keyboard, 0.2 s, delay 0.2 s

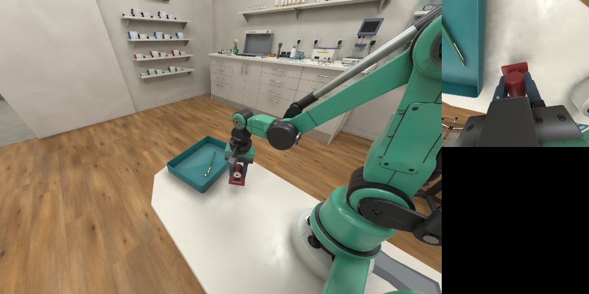R 51 333 318, 0 100 0, 98 0 -19, 27. Camera 402, 0 59 80, 100 0 0

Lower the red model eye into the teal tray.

> a37 r4 w19 x26
